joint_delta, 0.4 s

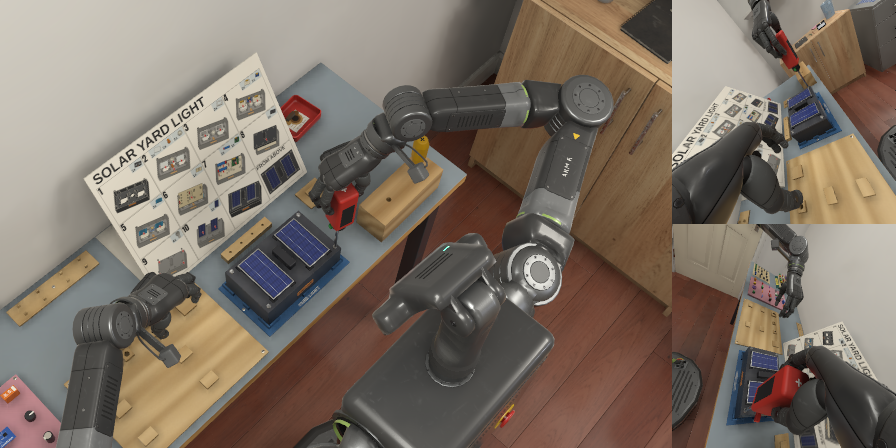R joints 114 71 -100 126 110 -56 -11, 360 -182 1061, 0 4 -100, 44 90 4, 35, tips 10 19 124, 25 68 125, 6 71 125, -10 44 56, -22 42 50. L joints 85 59 -84 108 113 -53 -38, 431 150 986, 3 -14 -99, -20 97 -14, 64, tips 15 -8 124, 24 -86 125, 6 -86 125, -10 -40 66, -22 -39 60. Torso joints 299. Base. Camera -116 462 2347, 30 -41 -86, -73 -68 6

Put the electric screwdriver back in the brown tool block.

R469470517430628444266485t520550477i496476491m498475489r500500500l501499501 L499500500500500501499500t500500500i500500500m500500500r500500500l500500500 T501 B500500500
